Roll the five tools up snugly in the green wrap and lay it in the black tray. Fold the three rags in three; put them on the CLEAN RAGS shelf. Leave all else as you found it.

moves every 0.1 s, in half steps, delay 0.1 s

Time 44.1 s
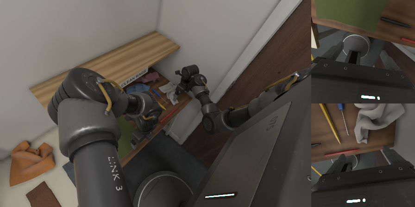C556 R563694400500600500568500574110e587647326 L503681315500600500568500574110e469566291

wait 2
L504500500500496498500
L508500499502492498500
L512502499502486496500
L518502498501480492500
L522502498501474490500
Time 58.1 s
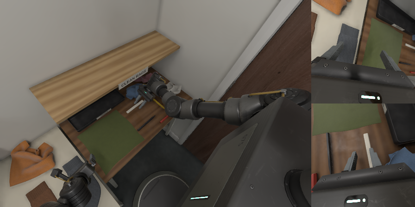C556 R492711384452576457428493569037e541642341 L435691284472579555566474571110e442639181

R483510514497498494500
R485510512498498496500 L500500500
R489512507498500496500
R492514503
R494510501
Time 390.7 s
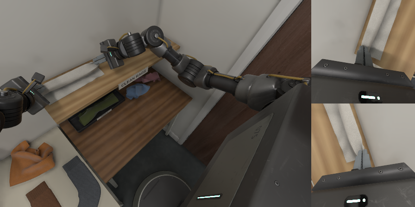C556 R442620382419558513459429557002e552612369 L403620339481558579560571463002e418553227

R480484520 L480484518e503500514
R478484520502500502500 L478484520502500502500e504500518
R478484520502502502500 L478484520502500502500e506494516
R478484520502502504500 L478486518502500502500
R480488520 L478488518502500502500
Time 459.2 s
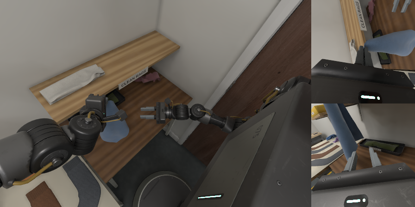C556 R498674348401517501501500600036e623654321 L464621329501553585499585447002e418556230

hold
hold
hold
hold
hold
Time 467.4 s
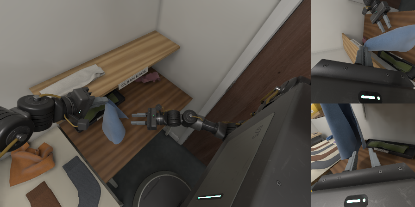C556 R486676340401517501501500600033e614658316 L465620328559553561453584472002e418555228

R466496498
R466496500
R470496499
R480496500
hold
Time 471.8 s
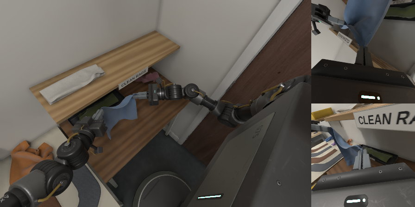C556 R487658365403522497496500600002e611650341 L455646332512533594404527503002e419588222

R505474528500500498500 L493520509511492529500
R504476524 L493518509511492525500
R504482516 L495514507508494519500
R503488512 L498508504505496514500
R501494506
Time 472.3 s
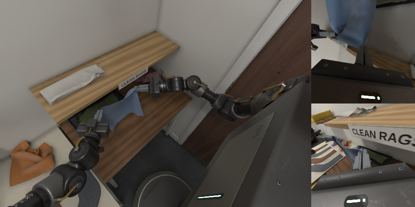C556 R488652372403524496496500600002e611647347 L453651334499526597400503498002e422598224

R500498502
L500500498
Le498496504
hold
hold
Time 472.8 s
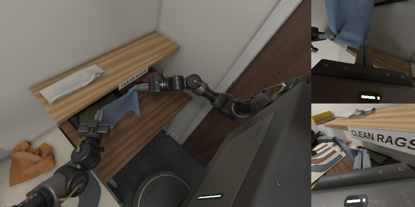C556 R488651373403524496496500600002e611647348 L453651334498525597400501497002e423599225

hold
hold
L500500500
hold
hold
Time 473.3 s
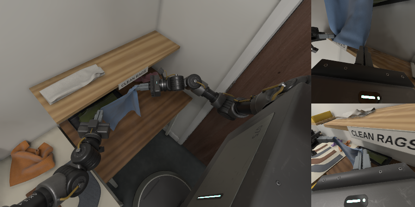C556 R488651373403524496496500600002e611647348 L453651334498525597400501498002e423599225

hold
hold
hold
hold
hold
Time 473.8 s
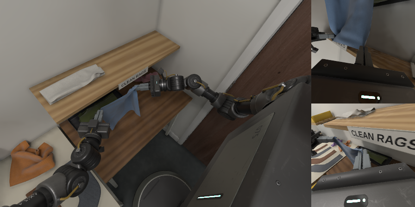C556 R488651373403524496496500600002e611647348 L453651334498525597400501498002e423599225

hold
R500500500506498497500 L500500500499502506500
R500500500512496495500 L500500498499504510500e499502492
R500500498517494492500 L498500498498506516500e499504486
R498502498519492492500 L498502496496508519500
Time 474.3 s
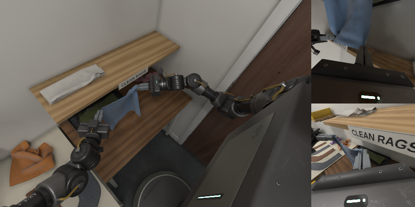C556 R488652372404527496494493600002e611646350 L453651334498525597400494500002e423599224

R498500498523492492500 L498502496494510521500
R498500500523492490500 L498500498494510523500
R500502498523492490500 L498500498494510523500
R500502498523492492500 L498502498496510521500
R500500498525492491500 L498502496496510521500e497494492
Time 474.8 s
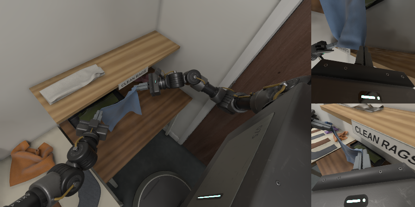C556 R488652372407535495486475596002e610642355 L453652333502530596403476509002e421596224

R500500498525492489500 L498500496496510522500e499500486
R498500498523492490500 L498500496494510523500
R498502496523492490500 L496502496494510523500
R500502498523494492500 L496502496494510523500
R500500500523494492500 L498502496494510521500
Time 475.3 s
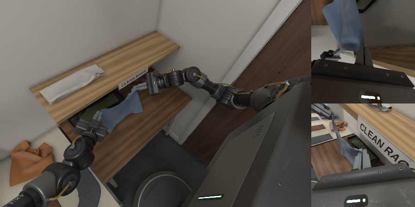C556 R487652372410544498477457587002e608639359 L452652333504534594411458518002e420593223

R500500500523492492500 L500502496494510521500
R498500498523492490500 L498500498496508521500
R498500498521492490500 L498500498496508521500
R498500498519494492500 L498500498498508516500
R500502498514496495500 L498500498497506512500
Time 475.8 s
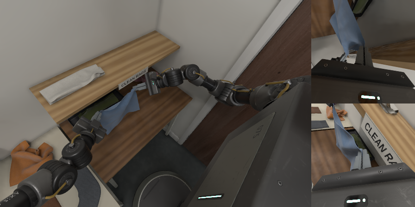C556 R487652371414551501468445577002e606637362 L451653332504538592420445526002e420590224

R500500498510498497500 L500500498499504508500
L502500498498502504500
hold
L500500500
hold
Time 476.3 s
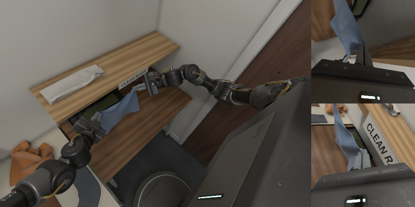C556 R487653371415552503466441573002e605636363 L451653332505539592424442529002e419589225

hold
hold
hold
hold
hold
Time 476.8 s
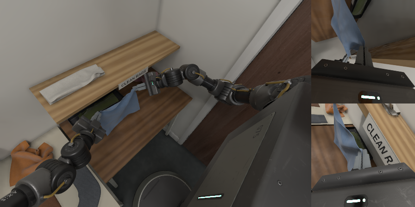C556 R487653371415552503466441573002e606636363 L451653332505539592424442529002e419589225

hold
hold
hold
hold
hold
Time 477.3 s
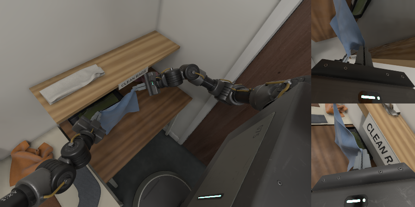C556 R487653371415552502466441573002e606636363 L451653332505539592424442529002e419589225

hold
R498502502505500506500 L496502502504496500500
R495504507511500511500 L492504505508492499500
R491508509518500518500 L489506507512488499500
R489510513521500524500 L487508509514486499500
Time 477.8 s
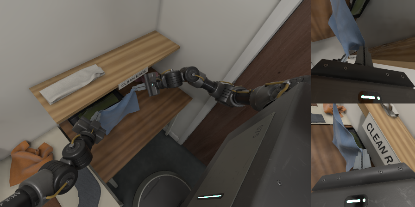C556 R486653372412548505469436570002e607638361 L450653333502536593423441524002e420591224

R491518513523500526500 L489520507514484499500
R495526511521500524500 L490528505514486499500
R504534502 L502534496508492497500
R513540493 L511538487
R522538482500502498500 L520538480498498496500
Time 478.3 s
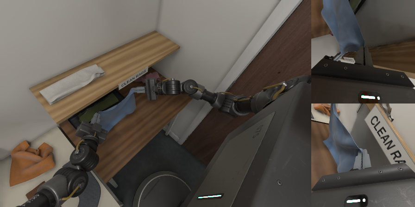C556 R485659374406532510480422560002e611645350 L449659333493527596420442511002e424603224

R528536475498502496500 L524538475495500494500
R528534475495500494500 L528534475493500493500
R528534477495500494500 L527534473493500493500e506514495
R526536477495500494500 L526534475493500495500
R526536477496500496500 L526536477493502495500
